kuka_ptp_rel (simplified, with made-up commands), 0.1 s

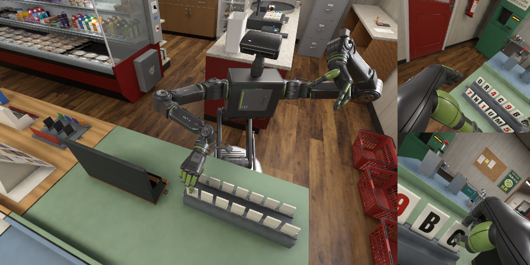R joints 105 59 -104 110 28 -72 87, 603 -329 124, 49 -20 -85, 78 -33 53, 1, tips 15 34 125, 16 57 126, 6 43 75, -10 40 66, -22 39 60. L joints 119 53 -50 120 89 -99 126, 376 145 399, 41 -73 -55, -83 -55 10, 96, tips 15 12 123, 21 -106 124, 4 -106 125, -13 -107 122, -28 -104 102. Torso joints 309. Base. Camera 959 -305 787, -70 0 -71, -1 100 0

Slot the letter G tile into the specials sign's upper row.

R: PTP_REL {A1 0.62, A2 -0.01, A3 -0.60, A4 0.01, A5 0.22, A6 0.13, A7 0.13}
R: GRIP(0.0)
R: SET_thumb({thumb_x 0.0, thumb_y 3.1, thumb_z -1.2})
R: SET_index({index_x 0.5, index_y -2.3, index_z -1.0})
R: SET_ring({ring_x 0.0, ring_y 0.0, ring_z -1.0})
R: SET_little({little_x 0.0, little_y 0.0, little_z -1.0})
L: PTP_REL {A1 -0.01, A2 0.04, A3 0.02, A4 0.05, A5 0.02, A6 0.01, A7 0.02}
